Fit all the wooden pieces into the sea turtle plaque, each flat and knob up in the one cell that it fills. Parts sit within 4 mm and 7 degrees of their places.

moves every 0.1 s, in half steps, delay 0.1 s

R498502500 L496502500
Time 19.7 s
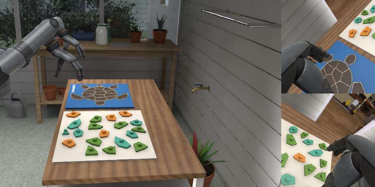C521 R422609587500600500599500490096t517487622i529606624m506607625r482607621e370587507 L402618710500600500401500510096t517513622i529394623m506393625r482393621e312632728

R503502486500504500500
R510500467500512500500
R520500441500518500500
R531502418500520500500
R538502403500520500500
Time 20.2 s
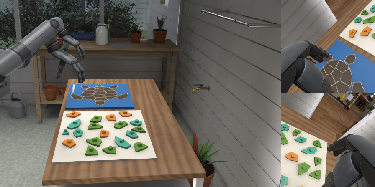C521 R428609575500600500598500478096t517487622i529606624m506607625r482607621e366587501 L402618710500600500401500510096t517513622i529394623m506393625r482393621e312632728

R540500401500520500500
R538500401500520500500
R538502403500520500500
R538500403498520498500
R538500401498520498500 L498500500
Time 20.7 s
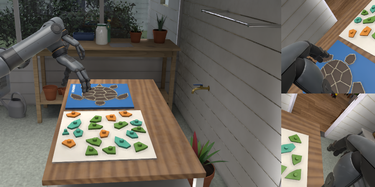C521 R440609548500600500592500460096t517487622i529606623m506607625r482607621e358589493 L402618710500600500401500510096t517513622i529394623m506393625r482393621e312632728

R538502403500520500500
R538502403500520500500
R538502403500520498500
R538500403498522498500
R538500403498522500500
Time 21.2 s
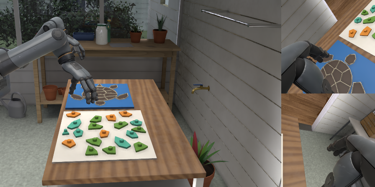C521 R451609521500600500582500443096t517487622i529606623m506607625r482607621e355589491 L402618710500600500401500510096t517513622i529394623m506393625r482393621e312632728

R538500403500520500500
R538502403500520498500
R538500403498520498500
R538500405498520498500
R538500405500520498500
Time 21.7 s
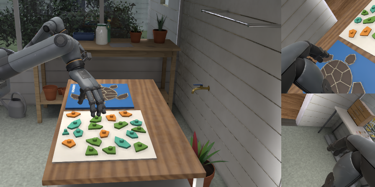C521 R462609497499600500571501430096t517487622i529606623m506607625r482607621e358589494 L402618710500600500401500510096t517513622i529394623m506393625r482393621e312632728

R535502416500518498500
R528500432498512498500
R513500457498508498500
hold
R496500500
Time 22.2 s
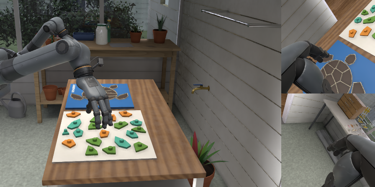C521 R470609478499600501562501421096t517487622i529606623m506607625r482607621e366587502 L402618710500600500401500510096t517513622i529394623m506393625r482393621e312632728

hold
hold
hold
Lr501511501
Lr504542495
Lr505562468
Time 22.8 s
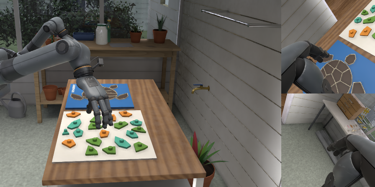C521 R470609478500600500562500421096t517487622i529606623m506607625r482607621e366587502 L402618710500600500401500510096t517513622i529394623m506393625r484411622e312632728

Lr503550450
Lr501522458
hold
Lr500501493
Lr500499495
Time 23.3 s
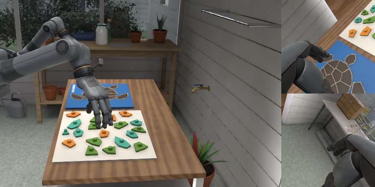C521 R470609478500600500562500421096t517487622i529606623m506607625r482607621e366587502 L402618710500600500401500510096t517513622i529394623m506393625r487460571e312632728

B503500495
B510500481
L500502498 B518499462
R500508494 B525499445
R498508492 L505502492 B530498437
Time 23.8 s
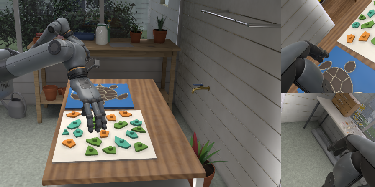C521 R463609461500600500554500416096t517487622i529606623m506607625r482607621e363587495 L419618698500600499402501520096t517513622i529394623m506393625r487459567e331632725

R494506494 B532498437
L496500498 B529498442
B524499454
R493498508 L492500504 B516499470
R495498508 B507500487
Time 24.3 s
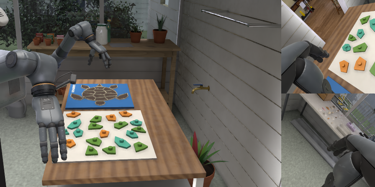C521 R446610427500600500536500407096t517487622i529606623m506607625r482607621e353587481 L449618668500600500408500539096t517513622i529394623m506393625r487459567e368632713

R497496510 L493500508
hold
hold
hold
hold
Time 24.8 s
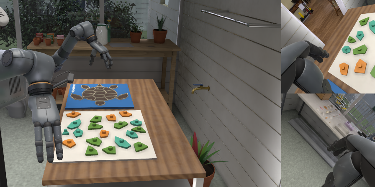C521 R446609428500600500536500407096t517487622i529606623m506607625r482607621e354587481 L449618669500600500408500539096t517513622i529394623m506393625r487459567e368632713

hold
hold
hold
hold
hold
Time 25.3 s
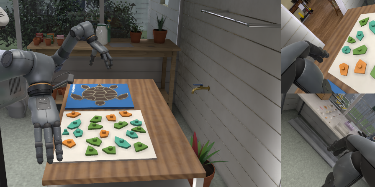C521 R446609428500600500536500407096t517487622i529606623m506607625r482607621e354587481 L449618669500600500408500539096t517513622i529394623m506393625r487459567e368632713

R494496500e519494511 L498494498e506482502
R494480502e519480511 L496480500e506468502
R494464504e519464513 L496464502e508456502
R494454504e523456515 L496452502e512448501
R494450502e523456517 L496450500e512444501
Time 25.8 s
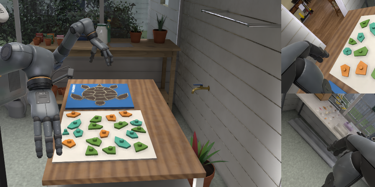C521 R446602428500600500536500407096t517487622i529606623m506607625r482607621e354580481 L449610669500600500408500539096t517513622i529394623m506393625r487459567e369625713

R496462502e521462513 L496460498e508450502
R494466502e519462511 L498464498e508452500
R494466500e519462511 L498464500e506452502
R494464502e519462513 L496462500e506450502
R494466504e521464513 L496464500e508454502
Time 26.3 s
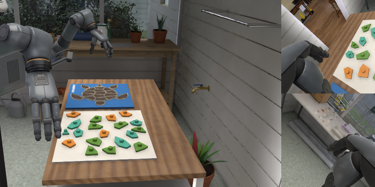C521 R446591428500600500536500407096t517487622i529606623m506607625r482607621e354569482 L449599669500600500408500539096t517513622i529394623m506393625r487459567e369614713

R494466502e521466511 L496468500e508456500
R494472502e519468509 L498472500e502456500
R494484502e516476507 L498480500e500464500
R494496500 L496494500
hold
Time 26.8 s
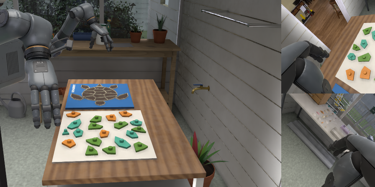C521 R446584428500600500536500407096t517487622i529606623m506607625r482607621e353562481 L449593669500600500408500539096t517513622i529394623m506393625r487459567e368607713

hold
hold
hold
L500544496500502500500t500495501i500504501m500505500
L503588492t500490502i499510501m500511500
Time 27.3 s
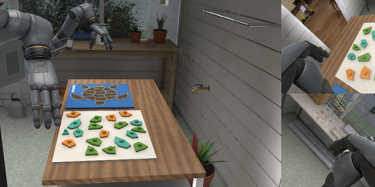C521 R446584428500600500536500407096t517487622i529606623m506607625r482607621e353562481 L450597669500600500408500540096t517512622i529395624m506394625r487459567e367609712

L507594488500504500500t500486502i499512501m500512500
L511578485500506498500t500489501i499512500m500512500
L513570481500506498500t500493500i499511500m500512500
L515568479498506500500i499511500m500512500
L515566477498506500500t500496498i499511500m500512500
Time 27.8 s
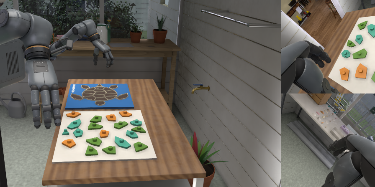C521 R446584428500600500536500407096t517487622i529606623m506607625r482607621e354562481 L454619664500600500410500544065t517497624i527415625m506414625r487459567e360616711

L515568477500504500500t500491499i499511500m500511500e506496502
L515568477500504498500t500489500i500505500m500505500
L515568477500506498500t500488500i500504500m500504500
L515568477t500498500i500503499
L515566477500504500500t500493499i499506499m500506499r500500498
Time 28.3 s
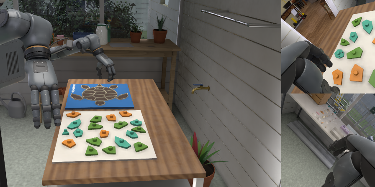C521 R446584428500600500536500407096t517487622i529606623m506607625r482607621e353562481 L459638658500600500412500548042t517484624i526426625m506425625r487459567e359617710

L515566477498506498500t500497500i500501500m500501500r500501500
L515568477498506498500t500496500i500501500m500502500
L512568475500506500500t500499500i500498500m500498500r500500501
L512566475500504500500i500498500
L512566475500504498500
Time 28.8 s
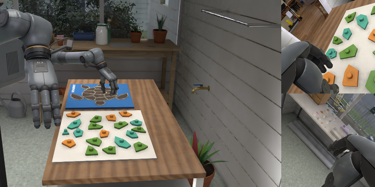C521 R446584428500600500536500407096t517487622i529606623m506607625r482607621e353562481 L463656652499600500415500552037t517480623i526427624m506427624r487460567e363621708

L512568475500506498500
L510568475498506498500
L510564475498504500500
L509550477500504500500
L507534482
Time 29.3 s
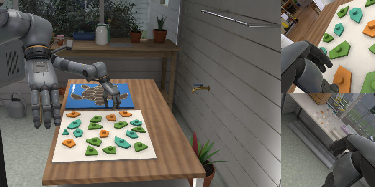C521 R446584428500600500536500407096t517487622i529606623m506607625r482607621e353562481 L467673645500600500417500556037t517480623i526426624m506426624r487460567e368626704

L503524486500502498500
L501520490
hold
hold
L498500500
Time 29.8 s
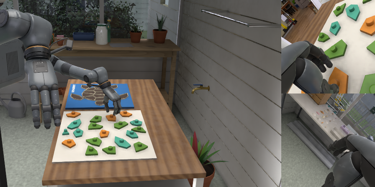C521 R446584428500600500536500407096t517487622i529606623m506607625r482607621e353562481 L468678643500600500418500557037t517480623i526426624m506426624r487460567e369628702

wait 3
L496500502
hold
L496500502
hold
hold
L497520508t500498500i500502500m500502500
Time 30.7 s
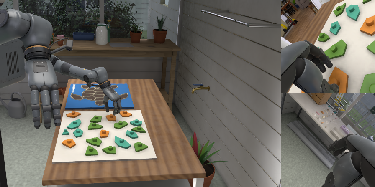C521 R446584428500600500536500407096t517487622i529606623m506607625r482607621e354562481 L468678643500600500418500557037t517480623i526426624m506426624r487460567e369628703

L495538514502500500500t500493500i499507500m500508500
L495534510t500489500i499511500m500511500
L496520504t500490500i499511500m500511500
L498508500t500491500i499510500
L498504500t500496500i500505500m500505500
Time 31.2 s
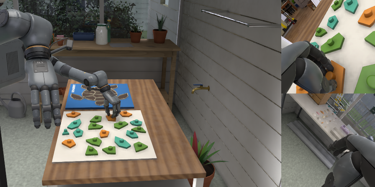C521 R446584428500600500536500407096t517487622i529606623m506607625r482607621e354562481 L468684645500600501418500557016t517470623i525438625m506438624r487460567e367629702

Lt500499499i500501499m500501499
L498502502t501492497i500504498m500504498r500500498
L498494502t502484495i499507497m500507497r500500497
L498480502t502483494i499508497m500508497r500500497
L496468500t502483494i499509497r500500497
L496462500i499510497m500508496r500500497
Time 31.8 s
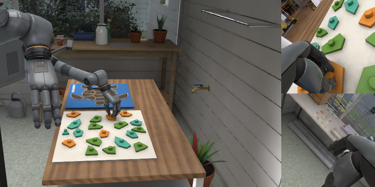C521 R446584428500600500536500407096t517487622i529606623m506607625r482607621e354562481 L468681645500600501418500557011t517468623i525439624m506440624r487460564e368628703

L496476500t501484495r500500497
L498492500r500500497
hold
Li499509497r500499497
L496498502500502500500
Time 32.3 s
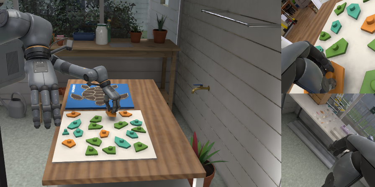C521 R446584428500600500536500407096t517487622i529606623m506607625r482607621e354562481 L468677645500600501418500557011t517468623i525440624m506440624r487460559e368627703

L495488510500512500500
L495478522500522500500m500508497r500499499
L494474536500530500500
L489478547500534500500
L487484555498536500500
